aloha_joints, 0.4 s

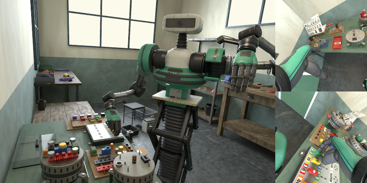R joints -27 21 15 120 62 -71 -61, 303 -249 59, 6 8 -100, 58 81 10, 9, tips 16 35 124, 25 59 125, 7 59 124, -10 43 56, -22 41 51. L joints 71 96 -41 130 88 -79 37, 379 330 440, 0 0 -100, -100 0 0, 96, tips 15 12 123, 21 -106 124, 4 -106 125, -13 -107 122, -28 -104 102. Torso joints 349. Base. Camera 1162 344 554, -86 -46 -22, -49 87 6
[1.238, 1.679, -0.723, 2.272, 1.534, -1.385, 0.640, 1.00, 0.015, 0.012, 0.123, 0.021, -0.106, 0.124, 0.004, -0.106, 0.125, -0.013, -0.107, 0.122, -0.028, -0.104, 0.102, -0.474, 0.373, 0.270, 2.101, 1.088, -1.245, -1.063, 0.09, 0.016, 0.035, 0.124, 0.025, 0.059, 0.125, 0.007, 0.059, 0.124, -0.010, 0.043, 0.056, -0.022, 0.041, 0.051, 0.349, 0.000, 0.000, 0.000]

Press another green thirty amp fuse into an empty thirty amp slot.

[1.238, 1.679, -0.723, 2.272, 1.534, -1.386, 0.641, 1.00, 0.015, 0.012, 0.123, 0.021, -0.106, 0.124, 0.004, -0.106, 0.125, -0.013, -0.107, 0.122, -0.028, -0.104, 0.102, -0.479, 0.383, 0.291, 2.135, 1.101, -1.268, -1.039, 0.16, 0.015, 0.031, 0.124, 0.024, 0.062, 0.126, 0.007, 0.062, 0.125, -0.010, 0.041, 0.062, -0.021, 0.039, 0.055, 0.349, 0.000, 0.000, 0.000]
